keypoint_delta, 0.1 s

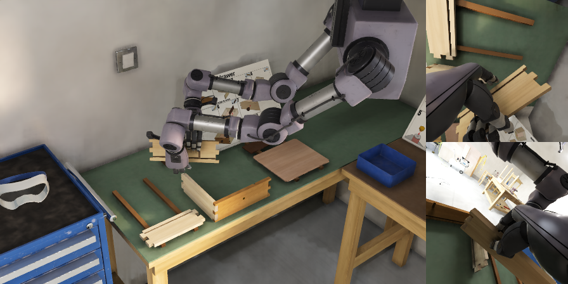R -52 1098 1633, -3 95 -31, 5 -31 -95, 8, tips 15 35 124, 21 59 125, 5 57 125, -11 55 121, -29 54 109. L -126 1108 1616, 9 31 95, 5 -95 30, 94, tips 15 9 124, 25 -98 127, 5 -102 125, -16 -102 122, -39 -99 105. Base. Camera 1281, 0 55 83, 100 -1 0

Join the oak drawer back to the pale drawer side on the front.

R504511512502499499504505513t506539479i498476489m500489494r500494498l499499500 L496500492518496498502504497t500500501i500497499m500500500r500500500l500500500 B500500500
